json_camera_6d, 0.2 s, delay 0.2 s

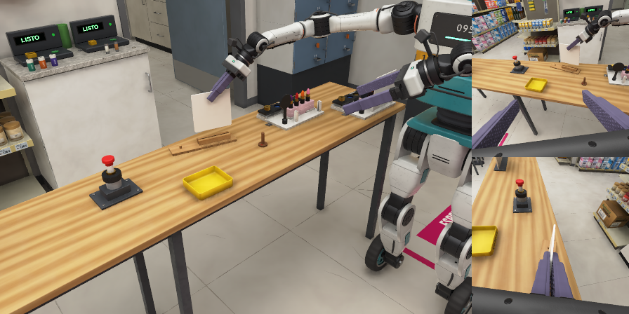R -92 -218 1438, -66 75 11, -39 -46 80, 3. L 311 -151 1017, -74 24 62, 48 -46 75, 128. Base. Camera 1531, -4 -86 -51
{"right": {"position": [-0.092, -0.218, 1.438], "rotation": [-0.643, -0.480, -0.597, -0.394, -0.461, 0.795], "gripper": 0.003}, "left": {"position": [0.311, -0.151, 1.017], "rotation": [-0.473, -0.851, -0.228, 0.476, -0.464, 0.747], "gripper": 0.128}, "base": [0.000, 0.000, 0.000]}

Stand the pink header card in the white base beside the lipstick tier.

{"right": {"position": [-0.093, -0.234, 1.428], "rotation": [-0.642, -0.481, -0.596, -0.394, -0.460, 0.796], "gripper": 0.000}, "left": {"position": [0.311, -0.150, 1.017], "rotation": [-0.473, -0.851, -0.228, 0.476, -0.464, 0.747], "gripper": 0.128}, "base": [0.000, 0.000, 0.000]}
